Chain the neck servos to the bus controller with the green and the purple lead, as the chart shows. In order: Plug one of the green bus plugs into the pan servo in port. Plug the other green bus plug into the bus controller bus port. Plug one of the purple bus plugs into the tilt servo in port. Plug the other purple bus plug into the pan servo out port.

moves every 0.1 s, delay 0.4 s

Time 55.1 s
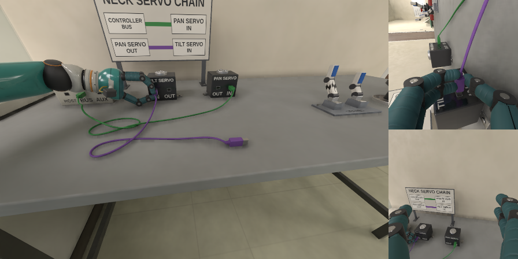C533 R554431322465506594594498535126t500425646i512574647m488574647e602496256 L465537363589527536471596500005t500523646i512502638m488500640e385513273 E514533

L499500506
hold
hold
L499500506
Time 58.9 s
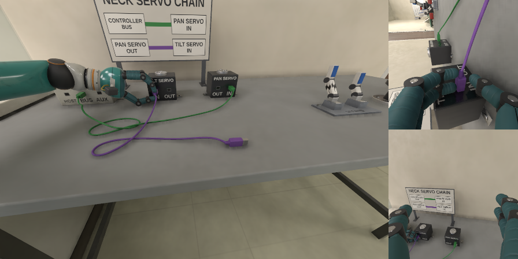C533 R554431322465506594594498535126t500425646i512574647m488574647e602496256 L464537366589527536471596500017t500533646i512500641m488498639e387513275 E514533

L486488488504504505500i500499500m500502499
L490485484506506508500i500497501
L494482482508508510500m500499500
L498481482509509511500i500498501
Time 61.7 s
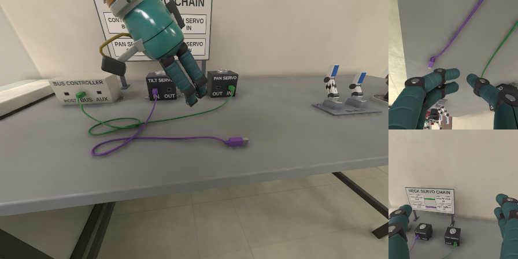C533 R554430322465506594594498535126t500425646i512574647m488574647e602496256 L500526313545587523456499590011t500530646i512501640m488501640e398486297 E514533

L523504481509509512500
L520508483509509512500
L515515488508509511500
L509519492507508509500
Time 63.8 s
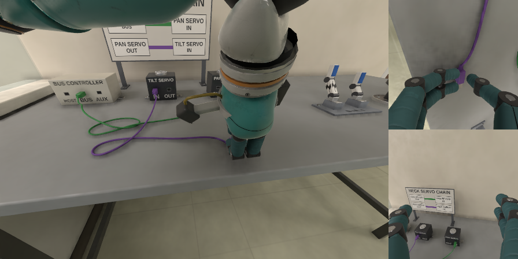C533 R554430322465506594594498535126t500425646i512574647m488574647e602496256 L518544303516589542491459591011t500530646i512501640m488501640e440489307 E514533

Li500497502
Li500494504
Li500491505
Li500489506
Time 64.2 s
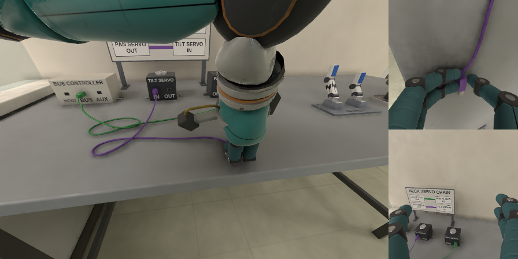C533 R554430322465506594594498535126t500425646i512574647m488574647e602496256 L518547304516589542491459591011t500530646i512503639m488501640e439491306 E514533

Lt500490500i500494504m500503498
Lt500480497i500498501
Lt500478495i500503496m500503497
Lt500475491i500505494m500506495
Lt500476491i500507493m500510493
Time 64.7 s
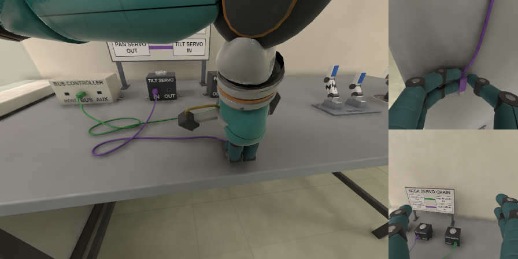C533 R554431322465506594594498535126t500425646i512574647m488574647e603496257 L518547305516589542491459591011t500530646i512503639m488501640e439491306 E514533

Li500511491m500514491
Li500514490m500515490
hold
Li500513491
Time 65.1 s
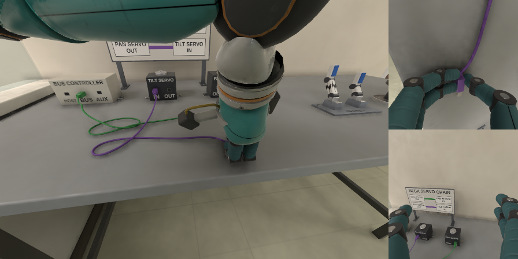C533 R554431322465506594594498535126t500425646i512574647m488574647e603496256 L518547305516589542491459591005t500523646i512502638m488499639e439490306 E514533

hold
hold
L499498499499499500500
L499491499498498499500
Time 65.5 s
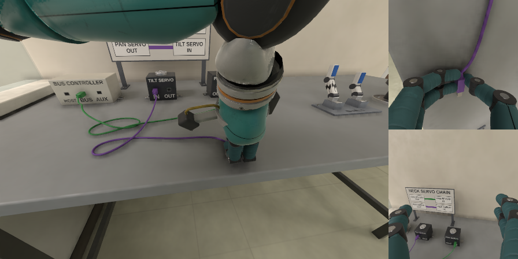C533 R554430322465506594594498535126t500425646i512574647m488574647e602496256 L518547305516589542491459591005t500523646i512502637m488500639e439491306 E514533

L500481501498497497500
L500475502497496495500
L500475504495495493500
L500478507494494492500
L500483510493493491500
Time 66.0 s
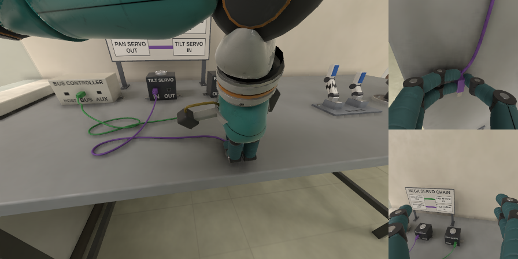C533 R554430322465506594594498535126t500425646i512574647m488574647e602496257 L518546304516590541489461591005t500523646i512502637m488499639e438490306 E514533

L501487512492492490500
L501492514492491490500
L501496516492491489500
L501499517491491488500
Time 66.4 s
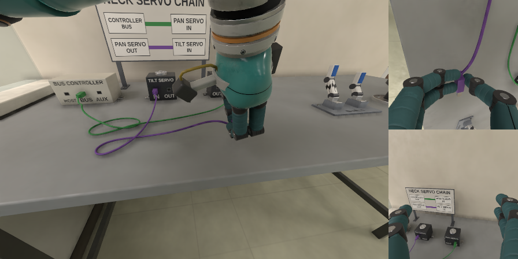C533 R554430322465506594594498535126t500425646i512574647m488574647e603496256 L518535306522591536479468592005t500523646i512502637m488499639e434486307 E514533

L501500517491490488500
L501500517491490488500
L502500517491490487500
L501500518491490488500
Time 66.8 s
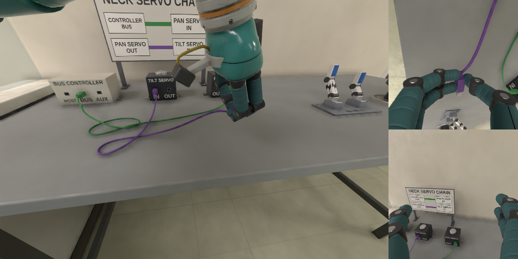C533 R554430322465506594594498535126t500425646i512574647m488574647e602496256 L519531312532590528463484592005t500523646i512502637m488499639e427488306 E514533

L501500518491490488500
L501499517491490488500
L501500517491490488500
L501500517491490487500
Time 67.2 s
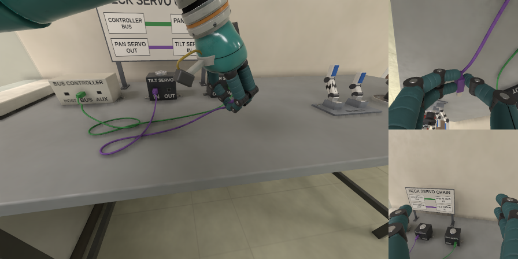C533 R554430322465506594594498535126t500425646i512574647m488574647e602496256 L520531319545587521448506585005t500523646i512502637m488499639e420492304 E514533

L501500517491490487500
L501500517491491488500
L501500517491491488500
L501500517491490488500
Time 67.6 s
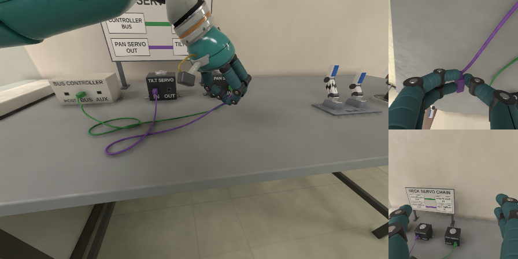C533 R554430322465506594594498535126t500425646i512574647m488574647e602496256 L521531327557580517439527574005t500523646i512502637m488499639e416497301 E514533

L501500517491490488500
L502500516491490488500
L502500516491490488500
L501500516491490488500
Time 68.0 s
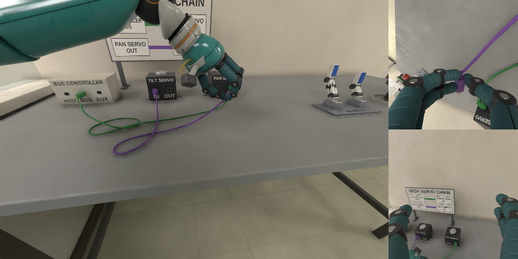C533 R554430322465506594594498535126t500425646i512574647m488574647e602496256 L522531335569571516436549559005t500523646i512502637m488499639e413503298 E514533

L501501517491490488500
L502500517491490488500
L502500517491490488500
L502501516492490488500
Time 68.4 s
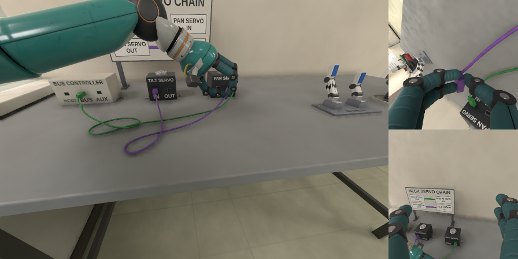C533 R554430322465506594594498535126t500425646i512574647m488574647e602496256 L523530342578560518439568541005t500523646i512502637m488499639e413508295 E514533

L501502516492490488500
L501505516492491489500
L500509517492491490500
L499513517494492491500
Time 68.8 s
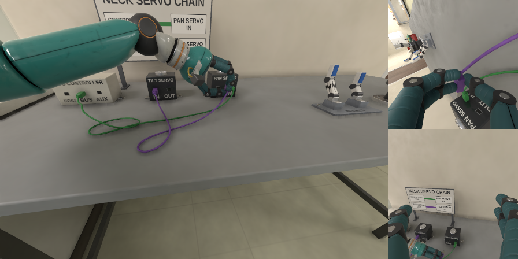C533 R554430322465506594594498535126t500425646i512574647m488574647e602496256 L524530350585548522448583522005t500523646i512502637m488499639e415513292 E514533

L499515516495494493500
L499514512496496496500
L499509507498498497500
L499505503
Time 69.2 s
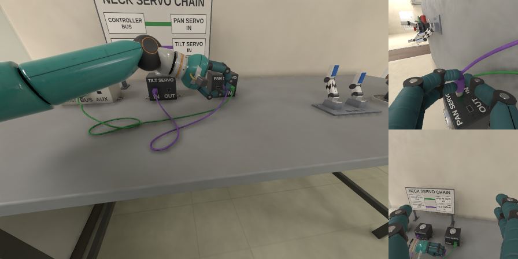C533 R554430322465506594594498535126t500425646i512574647m488574647e602496256 L524532357588537529461592504005t500523646i512502637m488499639e418519289 E514533

L500502501500499500500
hold
hold
L499499503
